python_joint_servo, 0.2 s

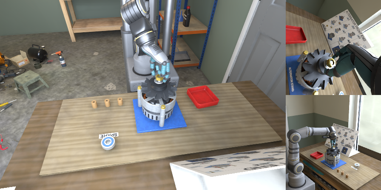R joints -8 -6 -20 103 29 58 -57, 453 -8 192, 0 0 -100, 83 56 0, 26, tips 12 14 104, 11 68 106, 6 37 62. Torso joints 404. Base. Camera 913 -127 527, -74 10 -67, 14 99 -1
arm.servo_j([-0.136, -0.101, -0.357, 1.803, 0.499, 1.018, -0.993])
arm.gripper.move(0.026)
arm.move_thumb(0.012, 0.014, 0.104)
arm.move_index(0.011, 0.068, 0.106)
arm.move_middle(0.006, 0.037, 0.062)
torso.move(0.404)
base.move(0.000, 0.000, 0.000)

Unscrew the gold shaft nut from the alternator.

arm.servo_j([-0.140, -0.085, -0.352, 1.787, 0.503, 1.014, -0.986])
arm.gripper.move(0.025)
arm.move_thumb(0.013, 0.013, 0.104)
arm.move_index(0.012, 0.066, 0.106)
base.move(0.000, 0.000, -0.001)
